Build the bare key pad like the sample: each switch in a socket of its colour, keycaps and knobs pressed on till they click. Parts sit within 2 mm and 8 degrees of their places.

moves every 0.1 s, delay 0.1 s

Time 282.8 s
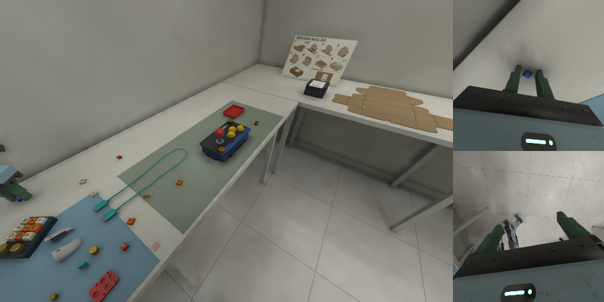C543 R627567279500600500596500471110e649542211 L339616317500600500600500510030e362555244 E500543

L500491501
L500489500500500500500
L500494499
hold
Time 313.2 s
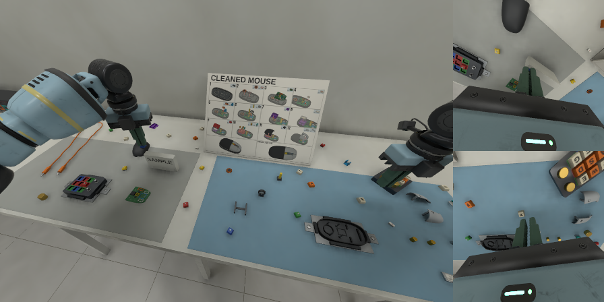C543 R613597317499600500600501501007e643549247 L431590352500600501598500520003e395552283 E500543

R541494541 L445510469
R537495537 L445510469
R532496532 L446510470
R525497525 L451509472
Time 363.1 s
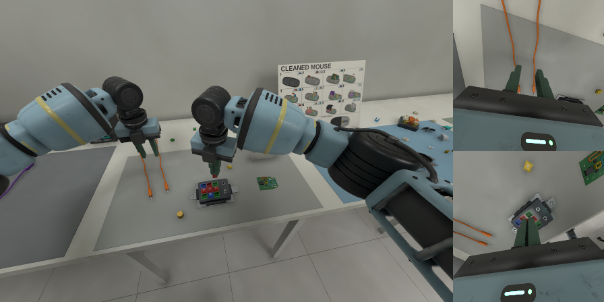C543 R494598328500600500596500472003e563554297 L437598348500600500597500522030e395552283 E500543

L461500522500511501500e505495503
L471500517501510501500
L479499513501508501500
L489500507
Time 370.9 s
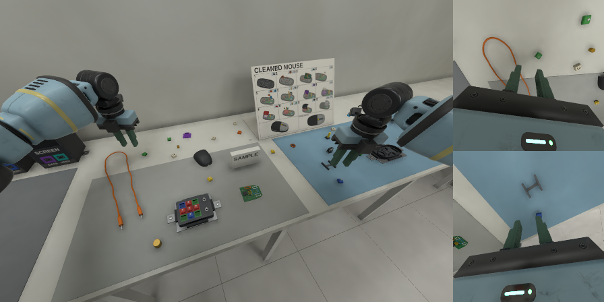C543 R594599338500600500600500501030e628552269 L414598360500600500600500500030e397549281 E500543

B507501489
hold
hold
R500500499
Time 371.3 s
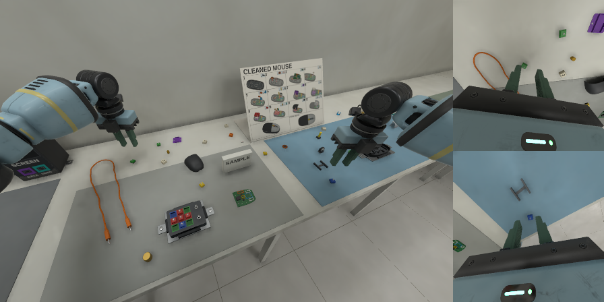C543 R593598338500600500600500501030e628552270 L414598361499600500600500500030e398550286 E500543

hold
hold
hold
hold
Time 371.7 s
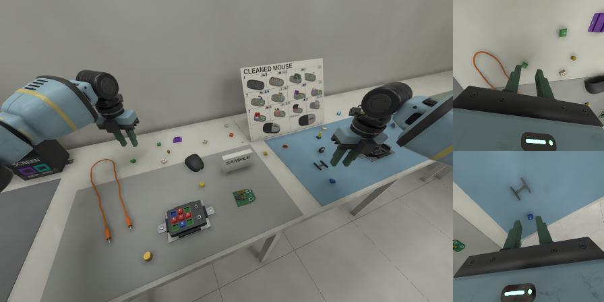C543 R593598338500600500600500501030e628552269 L414598361500600500600500500030e398550285 E500543

hold
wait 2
R500514495500489500500 L497514496500497500500
R500528492500478500500 L495529492500495500500
R500534492501474500500 L495536492500494500500
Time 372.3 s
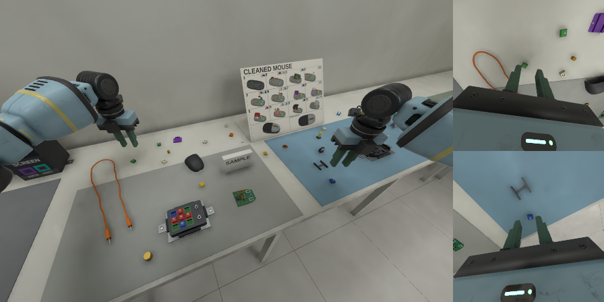C543 R593599338500600500600500503030e629553268 L414598361500600500600500501030e397551285 E500543

R500531494501475500500 L497533495500494500500
R500527496500485500500 L498527497500496500500
R499521499500495500500 L499520499
R500511500 L500511500
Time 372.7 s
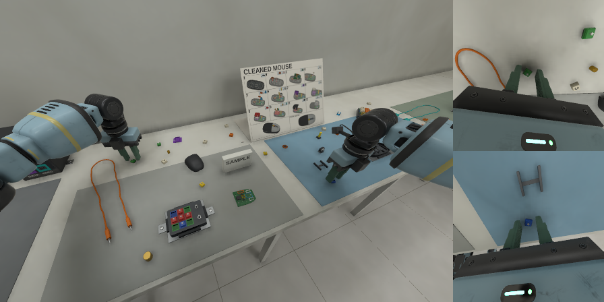C543 R593614334500600500592501539030e630558266 L412614357499600500600501510030e395558282 E500543

R500505500 L500506500
hold
hold
hold
R500497500499502500496 L500497500500500501495
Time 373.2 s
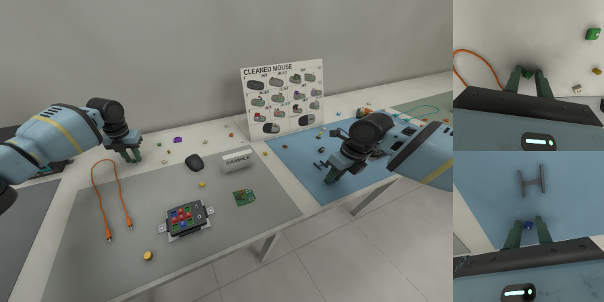C543 R593616335500600501592500540030e630559266 L412616358500600501599500510030e395559283 E500543

R499490499499503501500 L500490499
R499489500500503501500 L499488499
L500494499
R500499500
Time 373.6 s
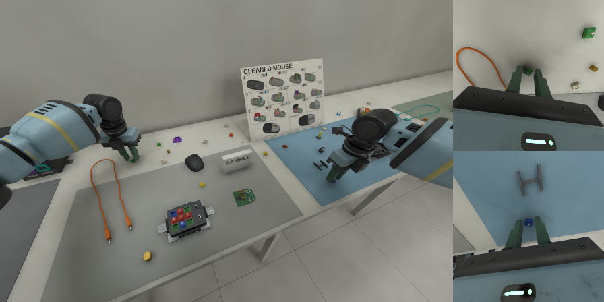C543 R593613334500600500593500537026e630558266 L412613357499600501599501510025e394558282 E500543

R500500501500500500493 L500500501500500500493
hold
R500500500500500500493 L500500500500500500493
L500500500
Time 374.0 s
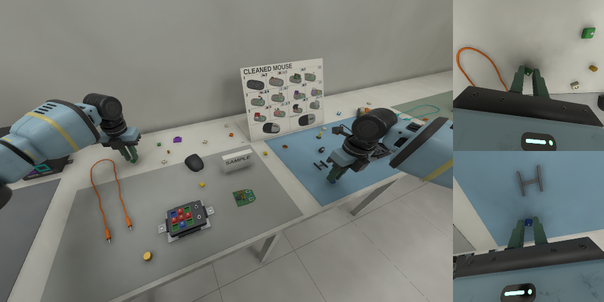C543 R593613334500600500593500537019e630558266 L412613357499600501599501510018e394557282 E500543

R500500500500500500496 L500500500500500500496
hold
R500500500500500500497 L500500500500500500497
hold
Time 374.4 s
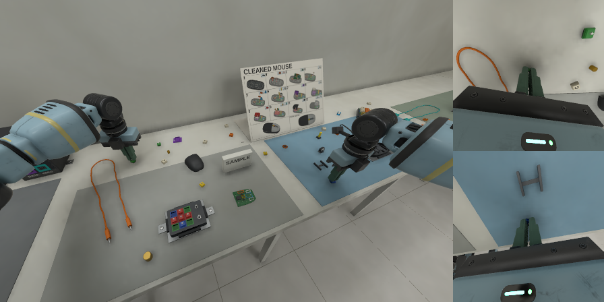C543 R593613334500600500593500537003e630558266 L412613357499600501599501510003e394557282 E500543

hold
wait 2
R496487499 L503487498
R491475497e500488503 L508474494500499500500e494486498
R481468494 L517468486500494500500
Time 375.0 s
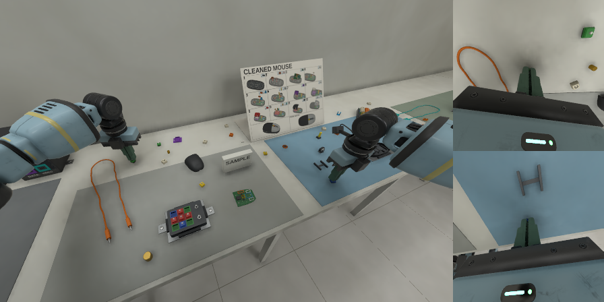C543 R593612334500600500593500537003e630557266 L412612357499600501599501510002e393557282 E500543

R469469492 L526470477499489499500
R456480489499499500500 L536481469499487499500
R448492487 L543493463500487500500
R444498486e481501519 L547500460499487500500
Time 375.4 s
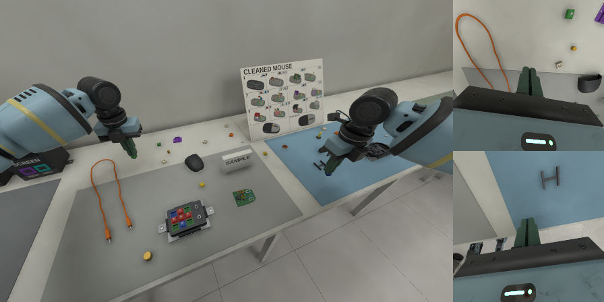C543 R579599331500600500593500537003e627553270 L423598348500600501597500524002e389553279 E500543

R443499485e479501520 L548500460499487499500
R443499485500499501500e474502522 L548501460499487499500e503503502
R445500485e471503522 L547501460499486499500
R450500487500499500500 L548500460500486499500
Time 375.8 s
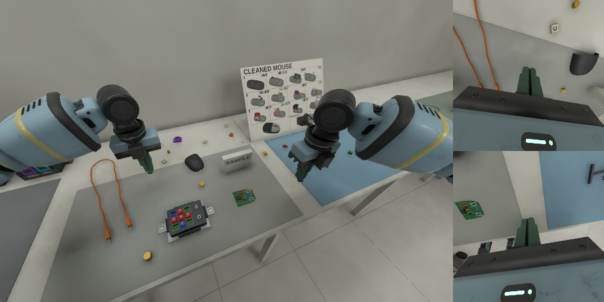C543 R558598325500600500593500538003e617554279 L441598332499600501592501540002e388554278 E500543

R457501489 L547501460500487500500
R467500492 L542501465499487500500
R477500494 L536501470499487499500
R488500497 L528500477499489499500
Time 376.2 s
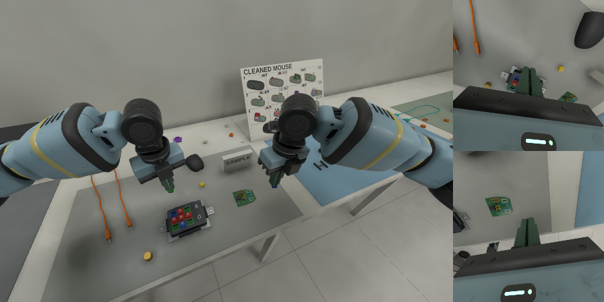C543 R536598319500600500592500539003e605555287 L464598314499600501580500560002e395557283 E500543

R496500499 L520500483500491500500
L511500491500495500500
hold
hold
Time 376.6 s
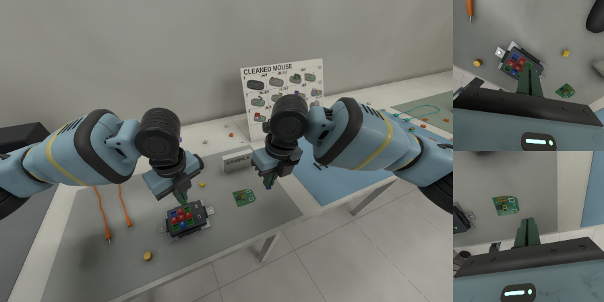C543 R532598318500600500592500539003e603556288 L473599306499600501572500570002e400559286 E500543

hold
hold
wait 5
R501500500
hold
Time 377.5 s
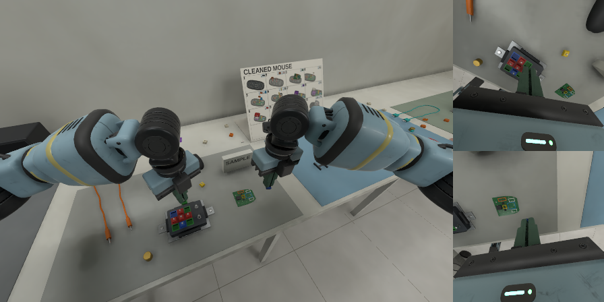C543 R532598318500600500592500539003e603556288 L473599306500600500572500570002e400559286 E500543

hold
hold
L501512499e499502499
L501522498
L501520498
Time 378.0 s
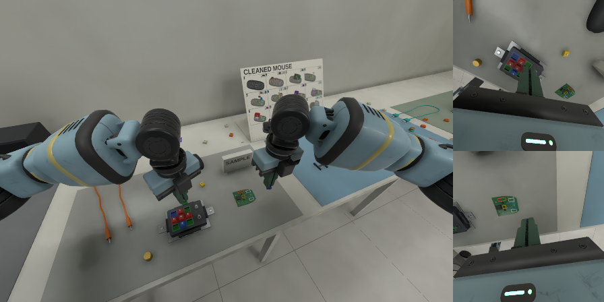C543 R533598318500600500592500539003e603556288 L473601306499600500572500570002e400559285 E500543

L500513499
L500506500
hold
hold
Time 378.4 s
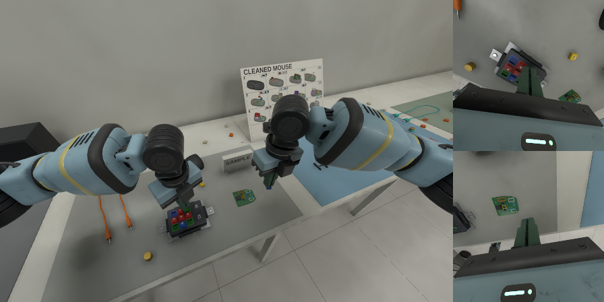C543 R533598318500600500592500539003e603556288 L473607306500600500572500570002e400562285 E500543

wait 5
L501500501501500499500
L501502500
L500504500
hold
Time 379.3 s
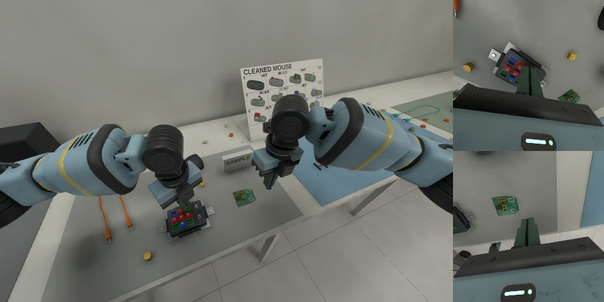C543 R533598318500600500592500539003e603556288 L473607306500600501572499570002e400562284 E500543

L500501500
hold
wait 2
L500502500
L500503500
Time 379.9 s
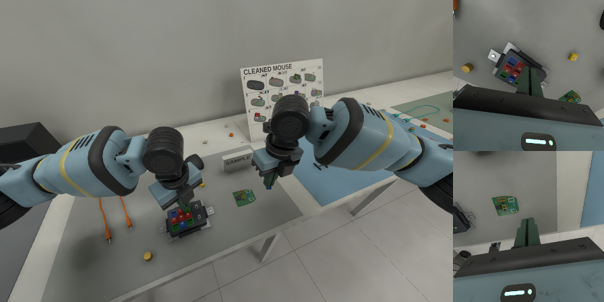C543 R533598318500600500592500539003e603556288 L473608306500600501572499570002e399563284 E500543

L500503500
hold
hold
hold
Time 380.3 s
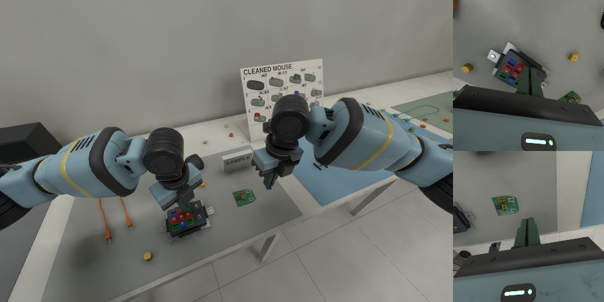C543 R533598318500600500592500539003e603556288 L473609306501600501572499570002e399563284 E500543

hold
R495500510 L500502500500500500510
R490500520 L500502500500500500506
R486500526
R485500528
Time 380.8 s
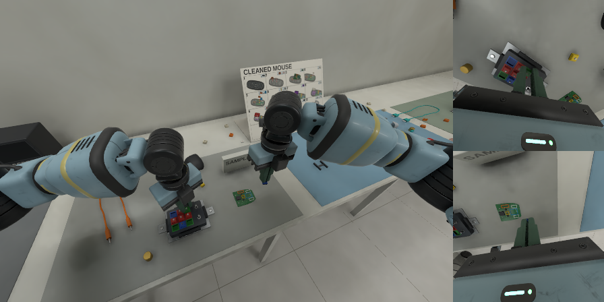C543 R531598323500600500592500539003e600556290 L473609306501600501572499570012e399563284 E500543

R487500524
R491501518 L499498500
R496500510 L494488503
L486478507500501500523
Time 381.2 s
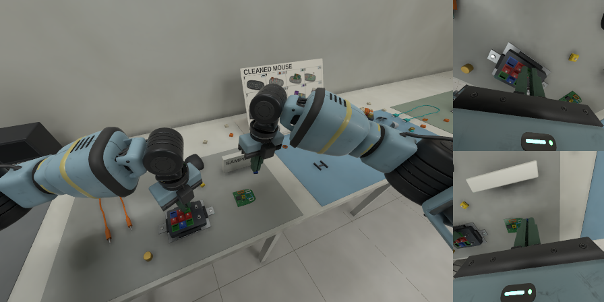C543 R525598333500600500592500539003e591555293 L473608306500600501572499570007e399563284 E500543

R500500500 L472476513500504500500
L459480519500507500500
L450488524500508500500
L444496526500509501500
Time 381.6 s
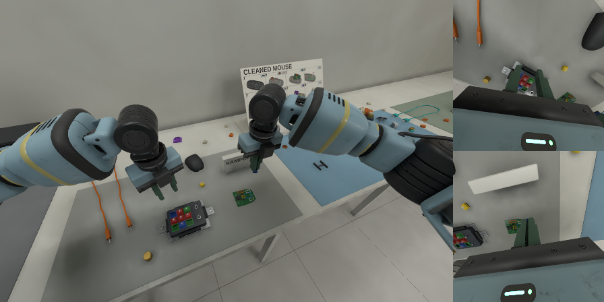C543 R525598333500600500592500539003e590555293 L459599313501600501577499564030e392558280 E500543

L443500527500509501500e474492479
Re501496500 L442500527500509500500e478492481
L442500527500509500500e483493484
R500499500 L442500527500509501500
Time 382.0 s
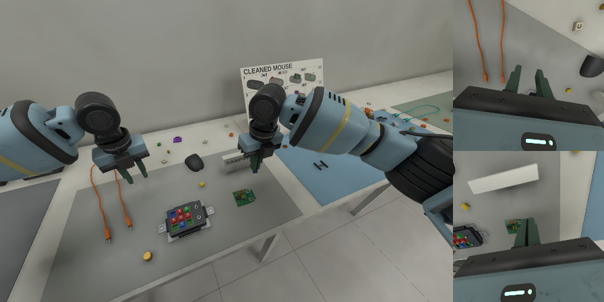C543 R525598333500600500592500539003e591554293 L437598323501600501584499555030e380554271 E500543

L442500527500508501500
L442499528500508501500
L442500527500509501500
L444500526500509501500
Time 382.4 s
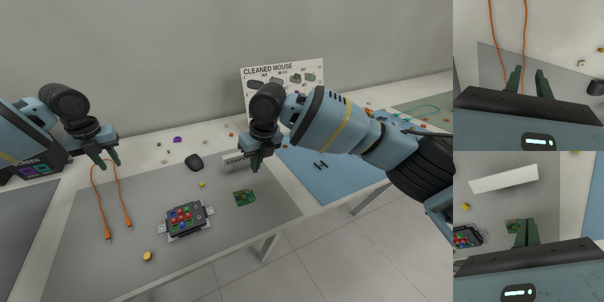C543 R525598333500600500592500539003e591553293 L408598336500600500591500542030e376553266 E500543

L449500524501509501500
L458500521501509501500e507494509
L467499517500508501500e508492508
L477499512500506501500
